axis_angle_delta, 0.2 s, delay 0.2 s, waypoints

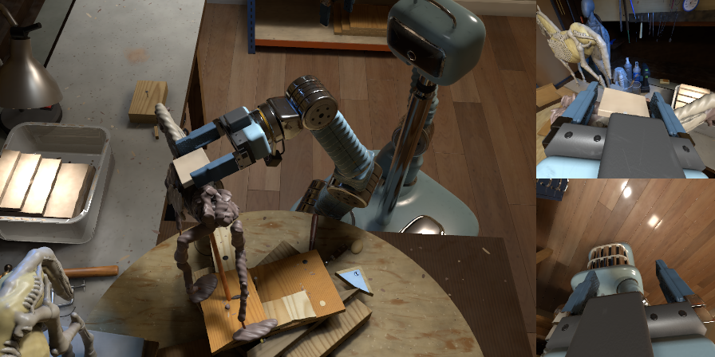R 424 -202 917, 0 0 -100, 0 -100 0, 94. L 27 614 1229, 29 94 -21, 91 -33 -25, 86. Camera -478 920 1933, 44 -42 -79, -67 -74 2

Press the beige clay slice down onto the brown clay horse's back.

right position: 0.0 0.0 0.0
left position: 0.3 -0.2 1.6; rotation: -0.40 -0.80 0.44 0.7
